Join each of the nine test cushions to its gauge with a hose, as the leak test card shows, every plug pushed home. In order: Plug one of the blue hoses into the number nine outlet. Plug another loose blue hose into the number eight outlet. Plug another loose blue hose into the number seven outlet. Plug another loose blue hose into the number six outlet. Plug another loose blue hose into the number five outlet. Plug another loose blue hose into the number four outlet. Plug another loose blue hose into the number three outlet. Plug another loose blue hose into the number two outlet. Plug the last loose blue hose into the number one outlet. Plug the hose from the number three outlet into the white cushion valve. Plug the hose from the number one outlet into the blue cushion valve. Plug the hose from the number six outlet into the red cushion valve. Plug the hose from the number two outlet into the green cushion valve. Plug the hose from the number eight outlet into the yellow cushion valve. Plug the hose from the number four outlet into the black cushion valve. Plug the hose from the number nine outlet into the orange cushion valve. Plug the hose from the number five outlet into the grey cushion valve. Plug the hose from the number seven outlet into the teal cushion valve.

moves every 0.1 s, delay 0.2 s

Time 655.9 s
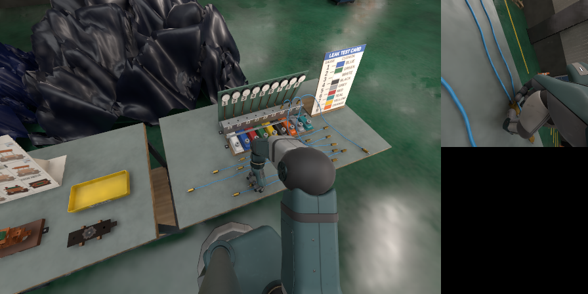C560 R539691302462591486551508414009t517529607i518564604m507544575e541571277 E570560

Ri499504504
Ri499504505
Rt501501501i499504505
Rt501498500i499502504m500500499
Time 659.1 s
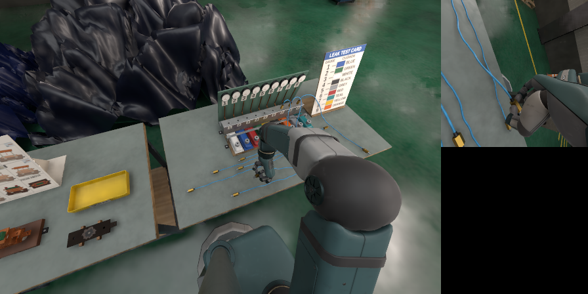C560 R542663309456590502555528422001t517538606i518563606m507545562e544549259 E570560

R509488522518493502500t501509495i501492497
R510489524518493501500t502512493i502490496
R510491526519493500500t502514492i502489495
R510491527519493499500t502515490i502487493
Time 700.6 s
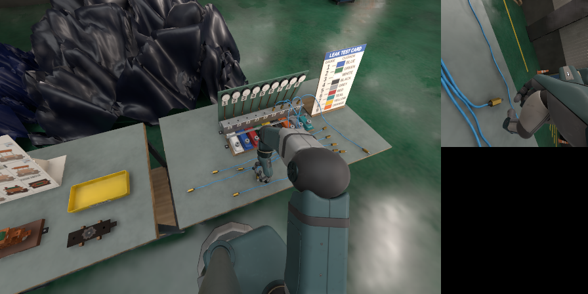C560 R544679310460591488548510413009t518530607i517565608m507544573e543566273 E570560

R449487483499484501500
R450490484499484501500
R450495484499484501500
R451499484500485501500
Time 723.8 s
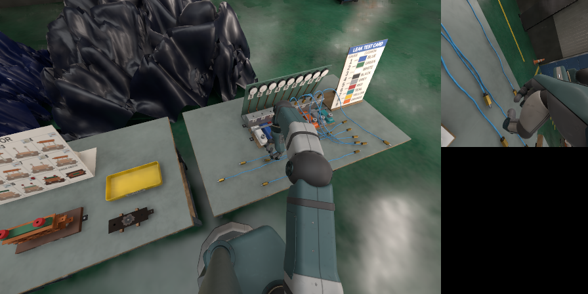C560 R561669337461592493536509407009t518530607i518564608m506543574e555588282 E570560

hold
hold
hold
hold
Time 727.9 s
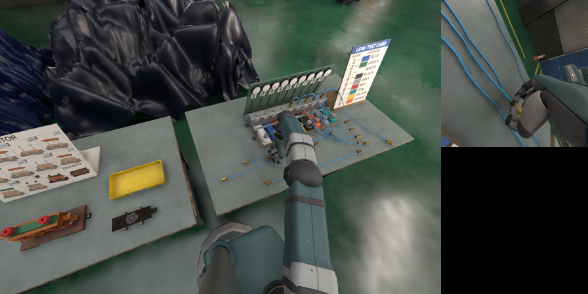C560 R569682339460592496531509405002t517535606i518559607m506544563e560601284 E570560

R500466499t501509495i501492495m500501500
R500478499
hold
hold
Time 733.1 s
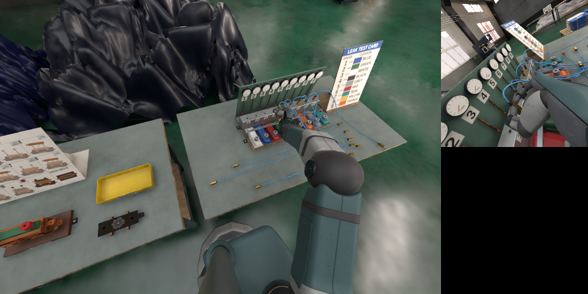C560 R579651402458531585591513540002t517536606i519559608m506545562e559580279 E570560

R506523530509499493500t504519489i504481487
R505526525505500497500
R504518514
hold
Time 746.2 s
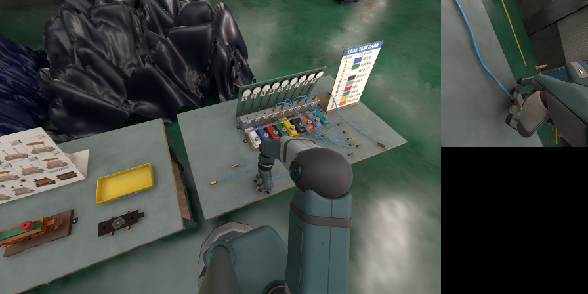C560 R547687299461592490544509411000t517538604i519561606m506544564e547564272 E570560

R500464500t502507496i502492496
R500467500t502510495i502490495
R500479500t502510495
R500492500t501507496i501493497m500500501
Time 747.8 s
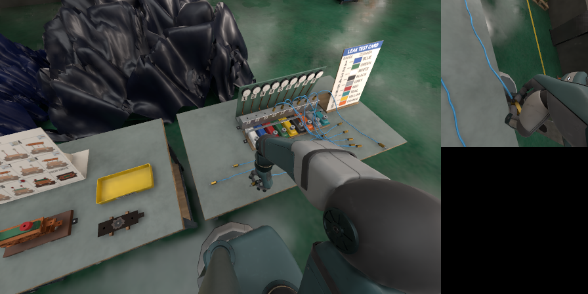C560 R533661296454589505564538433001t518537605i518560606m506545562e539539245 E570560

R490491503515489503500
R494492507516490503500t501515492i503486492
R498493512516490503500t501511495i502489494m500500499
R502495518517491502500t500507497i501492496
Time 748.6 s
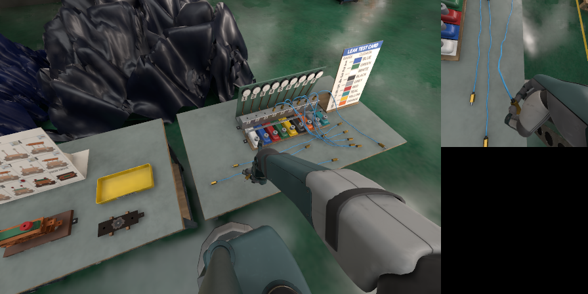C560 R528655305443577528574563477002t519536606i518560606m506545562e540533233 E570560

R516498537519495498500t502516491i503486492
R517499540519495497500t502517490i503485491
R518499542518495496500t502519488i504483489
R520498545518495495500
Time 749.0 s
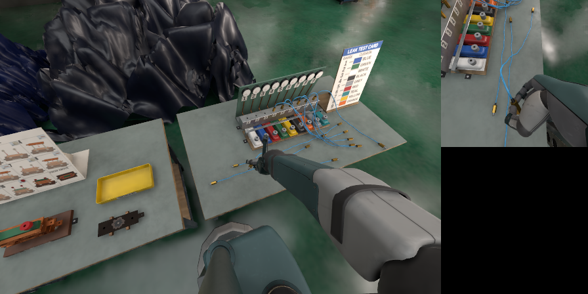C560 R534654320442569543577564500001t519537606i518560606m506545562e542535237 E570560

R521499547518496494500t502518489
R521499548518496494500
R521499548518496493500
R521499548518496492500
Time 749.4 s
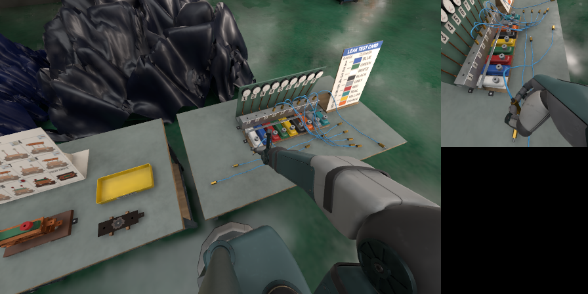C560 R542653342443560556581554523001t519537606i518560606m506545562e544540246 E570560

R521500548518497492500
R521500548517497491500
R521499547517497491500
R520499547517497490500
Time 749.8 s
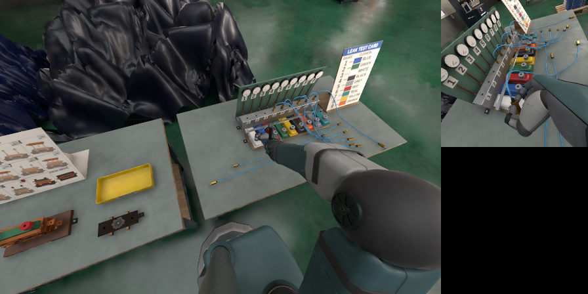C560 R549652360446553565584539538001t519537606i518560606m506545562e548549258 E570560

R520500547517498490500
R521500547516498490500
R520500547516498489500
R520501547516499489500
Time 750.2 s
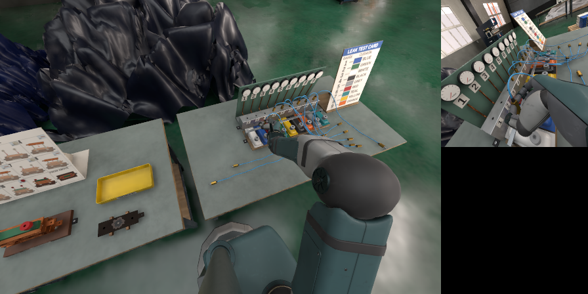C560 R556651380450544574586517548001t519537606i518560606m506545562e551561269 E570560

R519504546515499490500
R517512542512500492500
R514520537508500494500
R510527531505500496500
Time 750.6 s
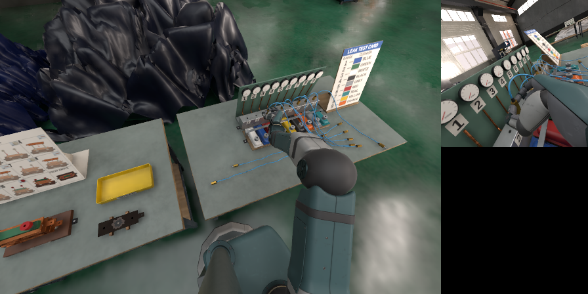C560 R563652399454536581586494551001t519537606i518560606m506545563e554579279 E570560

R507528524
R504519513
hold
R502501500t501516491
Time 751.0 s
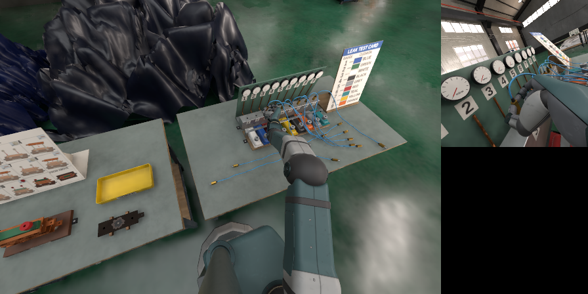C560 R566662411456533583585486551001t519537606i518560606m506545563e555597284 E570560

Rt500512494i503487492m500500499
Rt499508497i502490494
Rt500506498i501491495
hold
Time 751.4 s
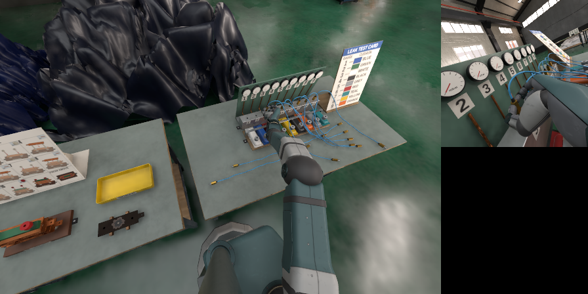C560 R567663412456533583585487551001t519537606i521560606m506545562e555597285 E570560

Rt501508496m500500501
hold
R500504500499500502500
R500508500498501503500
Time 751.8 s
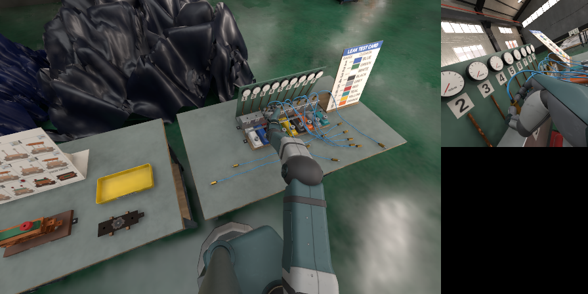C560 R567663412456533583585487551002t518536607i519560606m506545562e555598285 E570560

R500509500498500503500
R500507500
R500506499500500500500
R500506499
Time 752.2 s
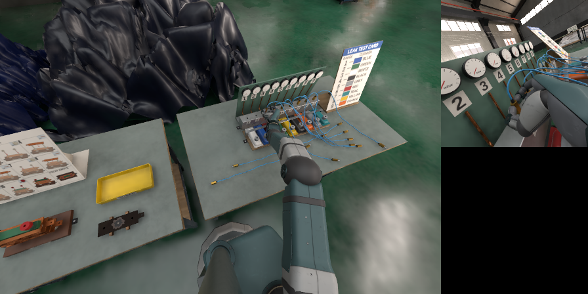C560 R567666412455533583586491550002t518536607i519560606m506545563e555599285 E570560

hold
Rt501511495i501490494
Rt501513494i501488493
Rt501515492i502487492
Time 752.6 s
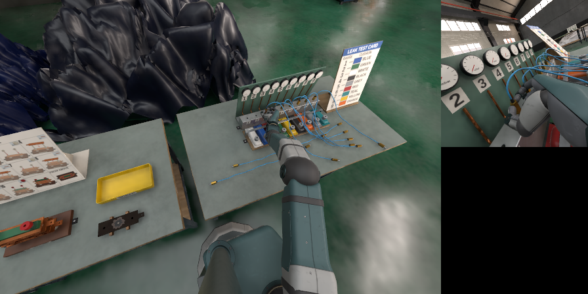C560 R567667412455533583586490550002t519536607i519560606m506545563e555601285 E570560

Rt502517490i504485490
Rt502518489i504483489
R500504500501500499500t502519488i504482488
R499506500503499495500t502519489
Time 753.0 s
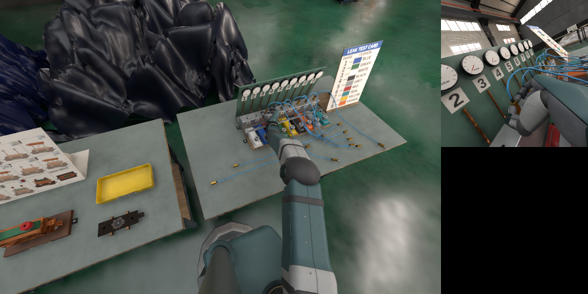C560 R567667412455533583586490550001t519536607i518560606m506545563e555601285 E570560

R499509499503499493500
R499512499502499495500
R500513500502500497500
R500515499502500497500
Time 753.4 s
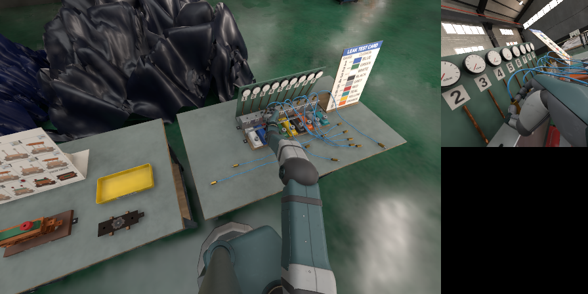C560 R567668412456533584584482551001t520537606i519560606m506545563e556604286 E570560

R500516499t500517490
hold
R500511500499500500500t498518488i503483491
hold
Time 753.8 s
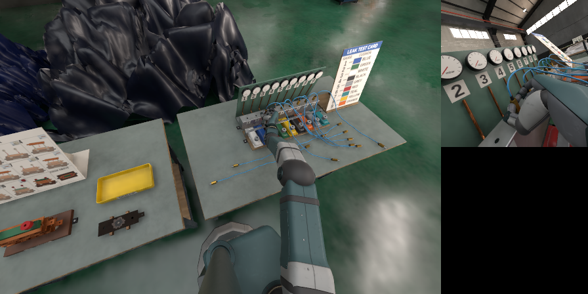C560 R567670413457532585583478550000t523538605i518560606m506545563e556607286 E570560

hold
R500504500
R500500500t498513492i502486493
R500499500t499504498i500495498
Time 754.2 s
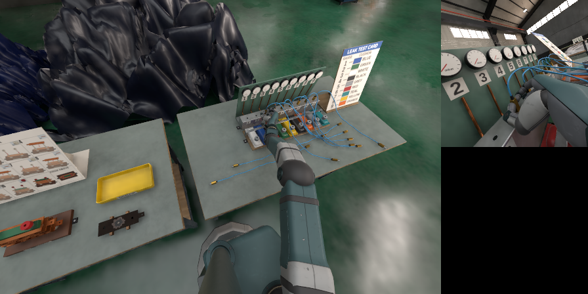C560 R567670412457533584583478551000t523539605i519561607m506545563e556607286 E570560

Rt500499500i499501500
Rt500497500i499503500
Rt500496501i499504500
hold
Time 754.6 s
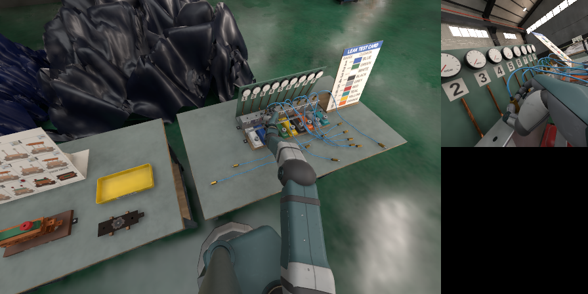C560 R567670412457533584583478551003t523536606i519562607m506545563e556606286 E570560

Ri499501500
Rt498497500m500499504
Rt496496499i499501500m500498507
Rt496496500m500498507
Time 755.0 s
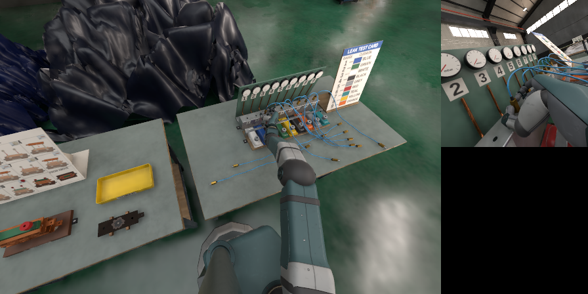C560 R567670412457533584583478551008t523532607i518565607m506545564e556606286 E570560

R501499497m500500506
R506496487500501500500t497498501
R512490475500502500500t497498500
R514479467498503502500m500500501
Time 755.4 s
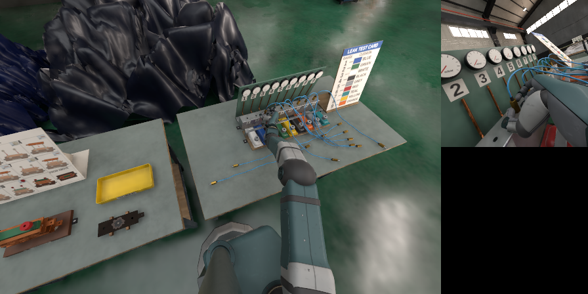C560 R568669410458533585584478550011t519529606i518566607m506544572e556603285 E570560

R511470466495503504500i500500501m500500501
R504472471491502508500m500500501
R497480477488502511500m500500502
R493488481486502512500t500504499i500497498m500500501
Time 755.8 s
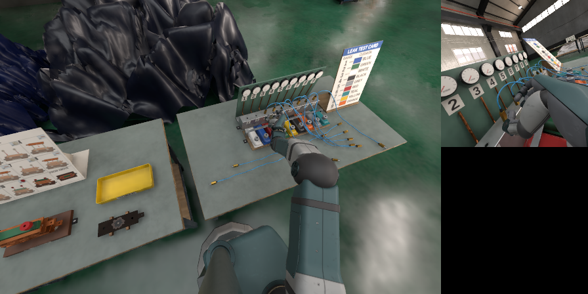C560 R572660397459536584587486548012t517528606i518566608m506544573e558583280 E570560

R492491483485502512500t500501500i500499499
R491494483485503512500t501504499i501496498m500500499
R491495484485503512500t501507498i501493498m500500497
R491496484485504512500t501509497i501491497m500500497
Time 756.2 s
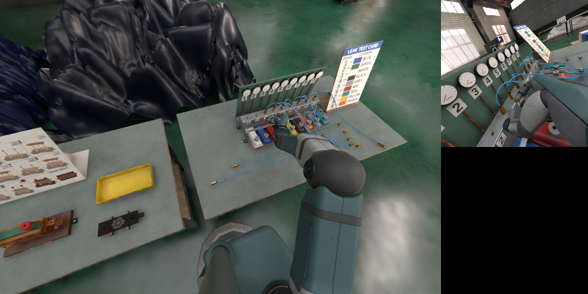C560 R569656389455544578589511545009t517530606i518564607m506544574e556569274 E570560

R491496484485504511500t500497501i499503502m500500502
R492497484485505511500m500500502
R492498485484505511500m500500502
R492499485484505510500m500500501
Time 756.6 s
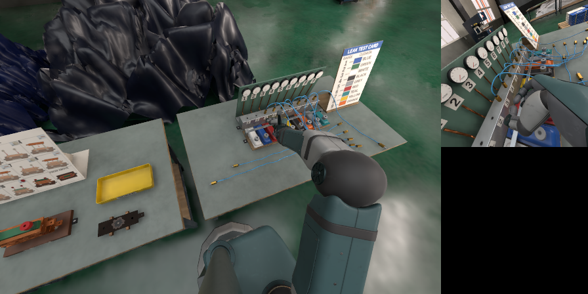C560 R565655381451553570587537532008t518531606i518563607m506544573e554561269 E570560

R491500484484506509500
R491500484485506509500
R491500484484507509500
R491500485484507508500
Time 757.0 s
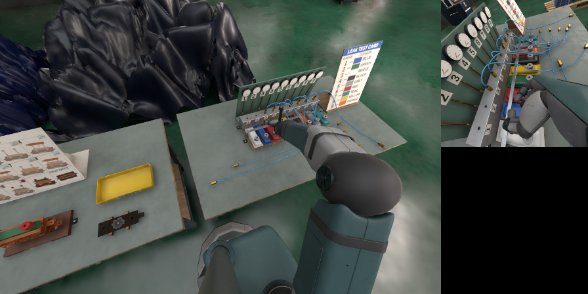C560 R562655375450560563583553517010t518529606i518564608m506543574e552557266 E570560

R491501485484507507500
R491502484484507507500
R491502484483507506500
R491501484483508506500
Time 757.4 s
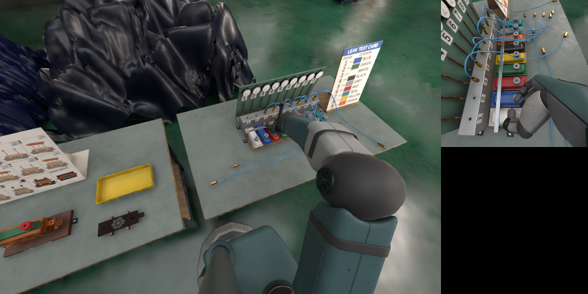C560 R558656368449567554578563495010t518529606i518564608m506543574e551556265 E570560

R491502484483508505500
R491503484483508504500
R491504485483508504500
R491505485483508503500
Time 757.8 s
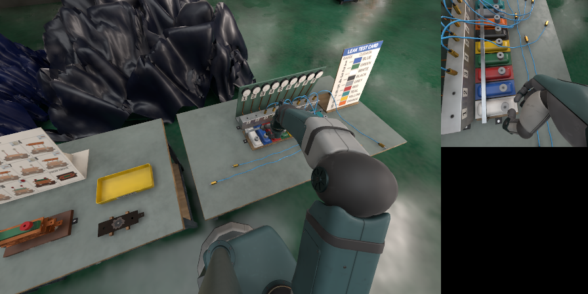C560 R555657361449575543571564471010t518529606i518564608m506543574e550558267 E570560

R491507485483508502500
R490508485483508501500
R490509484482508501500
R490510484482508500500
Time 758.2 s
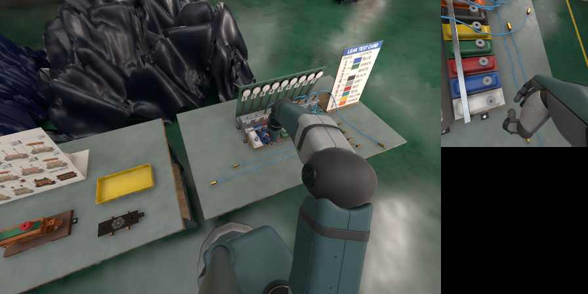C560 R551660354451582530564557448010t518529606i518564608m506543574e548563271 E570560

R491512485483508499500
R491514485483508498500
R491516485483507498500
R491519485482507497500
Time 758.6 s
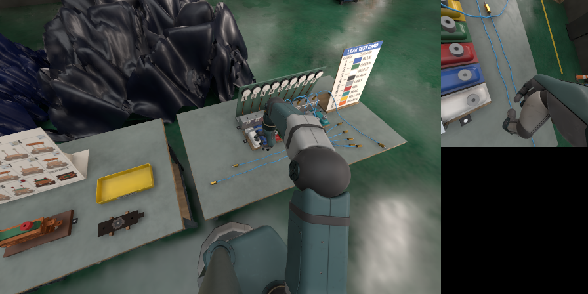C560 R546666346455589512556538426010t518529606i518564608m506543574e547571276 E570560

R491521485482507496500
R491524485482506496500
R491524485484505496500
R495516490490503497500
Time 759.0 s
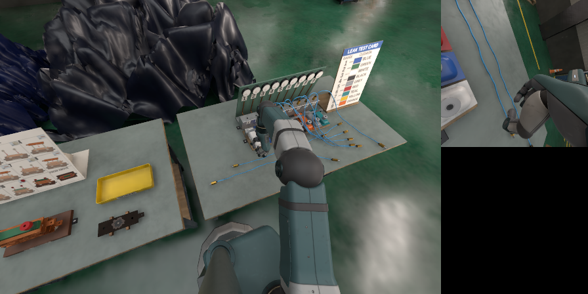C560 R543673340460592495550518415010t518529606i518564608m506543574e544585282 E570560

hold
R501500499
R501500500500500500500
hold
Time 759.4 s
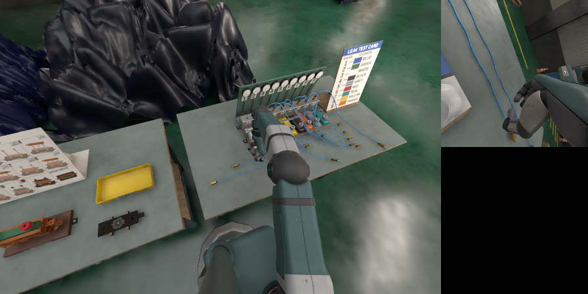C560 R542678337462592488548509413010t518529606i518564608m506543574e543591284 E570560

R500500500
B499500500
B491500500
B476500500
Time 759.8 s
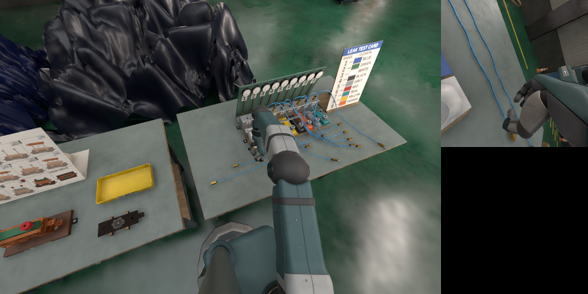C560 R542678337462592488548509413010t518529606i518564608m506543574e543592284 E570560

B460500500
B450500500
B448500500
B452500500
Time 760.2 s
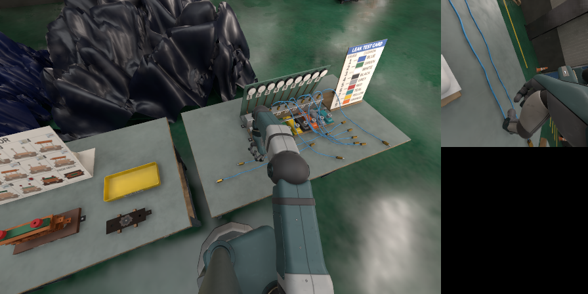C560 R542678338462592488548509413010t518529606i518564608m506543574e544592285 E570560

B463500500
B479500500
hold
hold
